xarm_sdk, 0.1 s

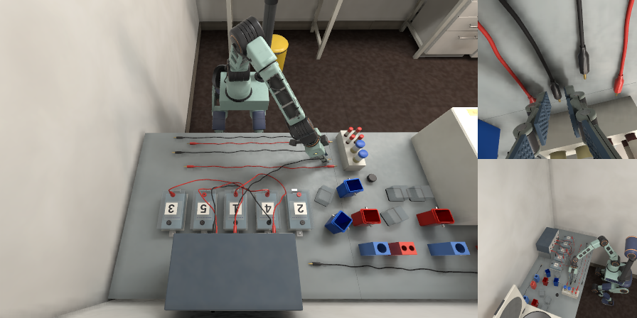R 459 384 30, -1 57 -82, -100 -1 0, 23. Base. Camera 887 5 889, -44 0 -90, 0 100 0
arm.set_servo_cartesian([459.1, 383.8, 30.0, 179.9, 35.0, -89.6])
arm.set_gripper_position(142)
base.move(0.0, 0.0, 0.0)

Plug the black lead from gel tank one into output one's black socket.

arm.set_servo_cartesian([459.1, 383.8, 24.0, 180.1, 35.1, -89.7])
